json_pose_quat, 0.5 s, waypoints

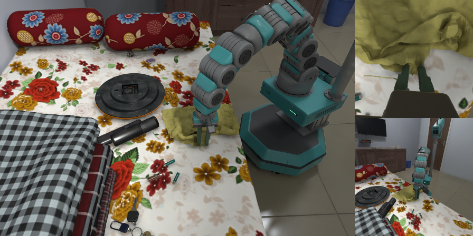R 645 124 13, 0 0 -100, -89 46 0, 16. Camera 1035 641 771, -35 -62 -70, -87 49 -1
{"arm": {"position": [0.645, 0.124, 0.013], "rotation": [0.001, -0.518, 0.855, -0.002], "gripper": 0.016}}

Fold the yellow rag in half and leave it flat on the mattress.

{"arm": {"position": [0.644, 0.123, 0.010], "rotation": [-0.001, -0.516, 0.857, 0.000], "gripper": 0.011}}
